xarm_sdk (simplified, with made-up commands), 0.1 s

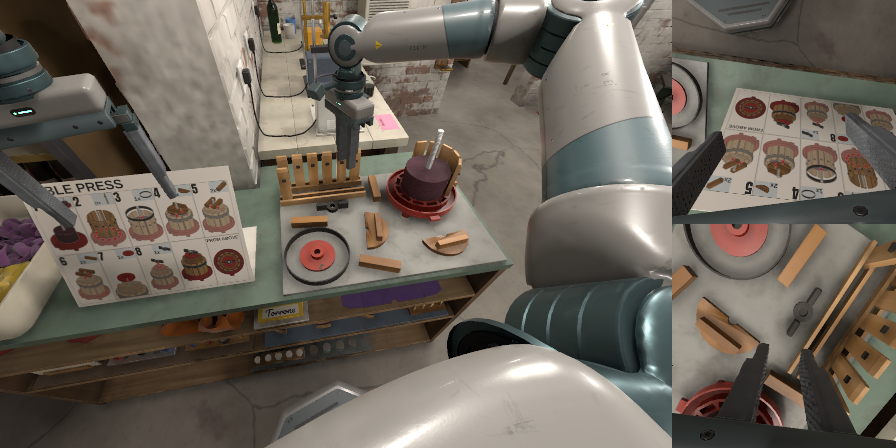R 613 -303 213, -1 0 -100, 99 10 -1, 33. L 520 143 334, 0 0 -100, 0 100 0, 128. Base. Camera 125 -35 610, 58 -28 -76, -44 -90 0
right.set_servo_cartesian([613.3, -303.2, 213.1, -179.6, 0.1, 95.8])
right.set_gripper_position(218)
left.set_servo_cartesian([519.8, 143.3, 334.3, 179.9, -0.1, -180.0])
left.set_gripper_position(850)
base.move(0.0, 0.0, 0.0)

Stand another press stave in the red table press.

right.set_servo_cartesian([657.3, -247.8, 205.9, -180.2, -0.1, 87.8])
left.set_servo_cartesian([519.9, 143.3, 334.2, 179.9, -0.1, -180.0])
base.move(-0.1, -0.1, 0.0)
